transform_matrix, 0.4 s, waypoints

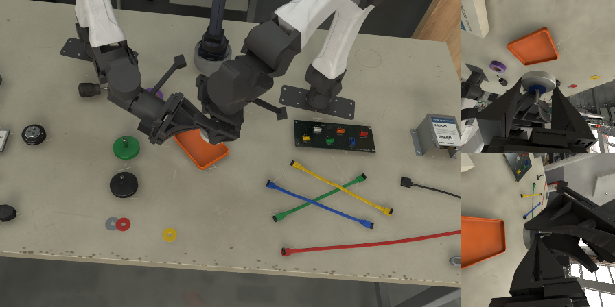R 294 52 122, 17 94 -30, 7 29 95, 1. L 299 73 110, 6 -56 -83, 98 21 -6, 59. Camera 812 151 819, -54 -4 -84, -21 97 9
right matrix: -0.983 0.069 0.169 0.294 0.182 0.294 0.938 0.052 0.015 0.953 -0.302 0.122; gripper: 0.001
left matrix: -0.205 0.977 0.064 0.299 0.804 0.206 -0.558 0.073 -0.558 -0.063 -0.827 0.110; gripper: 0.059

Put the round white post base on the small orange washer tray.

right matrix: -0.984 0.072 0.161 0.293 0.176 0.307 0.935 0.051 0.018 0.949 -0.314 0.122; gripper: 0.006
left matrix: -0.205 0.977 0.064 0.300 0.804 0.206 -0.558 0.072 -0.558 -0.063 -0.828 0.110; gripper: 0.049
